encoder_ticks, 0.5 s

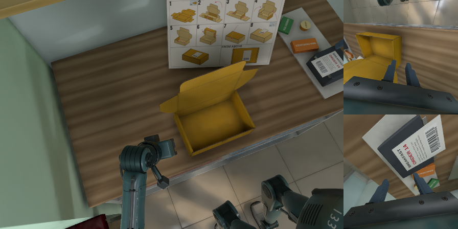R joints 60 67 -49 83 71 -88 32, 516 -493 946, 24 -7 -97, 38 93 3, 66. L joints 60 68 -48 102 101 -84 15, 462 295 985, 15 -45 -88, 29 87 -40, 26. Torso joints 371. Base. Camera 297 363 1793, 30 -15 -94, -44 -90 0
2733,2814,1496,2987,2853,1042,2407,66,2729,2826,1497,3211,3199,1095,2224,26,371,0,0,2048

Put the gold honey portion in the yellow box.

2775,2788,1505,2793,2831,1035,2269,66,2729,2826,1496,3211,3198,1096,2224,26,370,0,0,2048
